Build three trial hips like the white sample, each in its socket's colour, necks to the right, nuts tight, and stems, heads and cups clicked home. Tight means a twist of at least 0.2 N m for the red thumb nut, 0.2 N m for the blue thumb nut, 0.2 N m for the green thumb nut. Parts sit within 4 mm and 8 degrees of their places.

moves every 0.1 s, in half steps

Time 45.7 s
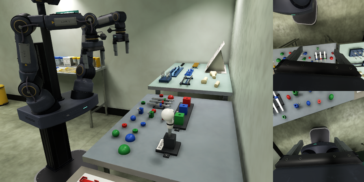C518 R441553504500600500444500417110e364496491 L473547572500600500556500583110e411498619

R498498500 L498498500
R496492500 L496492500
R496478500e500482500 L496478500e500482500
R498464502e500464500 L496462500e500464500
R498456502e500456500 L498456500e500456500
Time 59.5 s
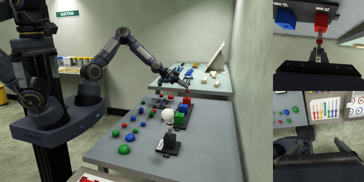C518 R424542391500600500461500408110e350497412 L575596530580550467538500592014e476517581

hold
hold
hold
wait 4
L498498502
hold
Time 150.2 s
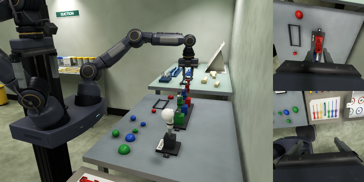C518 R424543390500600500461500408110e350497412 L574585531500600500597500475032e497521544

L498498500500390500500
L498498502500388500500
L498498500500388500500
L498500500500386500500
L498500500500390500500
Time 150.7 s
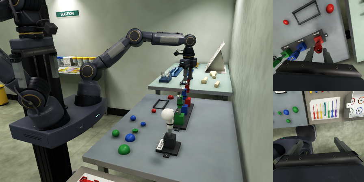C518 R424543390500600500461500408110e350497412 L574585531500600500571500570032e496519541

L498498502500388500500
L498498502500388500500
L498498500500386498500
L498498500500386500500
L498498502500388500500
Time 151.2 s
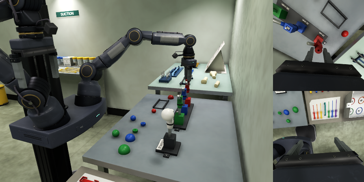C518 R424543390500600500461500408110e350497412 L574585531500600500475500597032e496518537

L498500500500388500500
L498498500500388500500
L498498500500390500500
L498498502500388500500
L498498502500386498500
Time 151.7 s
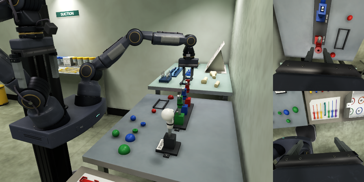C518 R424543390500600500461500408110e350497412 L574585531500600500404500527032e496518533

L498498500500388498500
L496498500500386500500
L498500500500388500500
L498498502500390500500
L498498502500388498500
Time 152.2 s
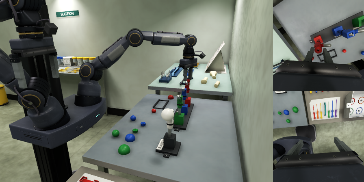C518 R424543390500600500461500408110e350497412 L574585531500600500428500431032e496518529

L498498502500392498500
L498504500500406500500
L498508502500426500468e503508482
L498506500500458500500e502506480
L498500500
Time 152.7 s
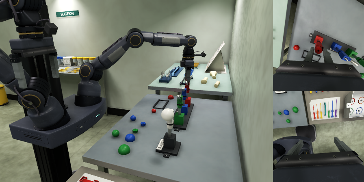C518 R424542390500600500461500408110e350497412 L574586531500600500494500400032e496519525

hold
hold
hold
L498500500500506500500
L498500500500542500500
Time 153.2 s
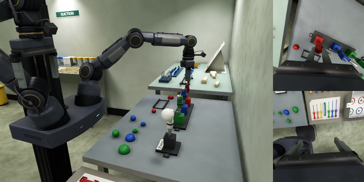C518 R424543390500600500461500408110e350497412 L574586531500600500493500400024e496519525

L498500502500586500500
L498500502500608500500
L498500500500614500500
L498498500500614500500
L498498500500614500500
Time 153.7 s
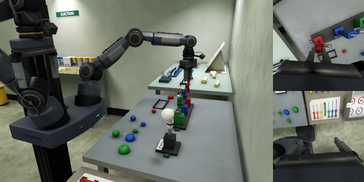C518 R424543390500600500461500408110e350497412 L574586531500600501416500446024e496518528

L498498500500614500500
L496498500500616502500
L496498500500614502500
L496498500500616502500
L496498500500616502500
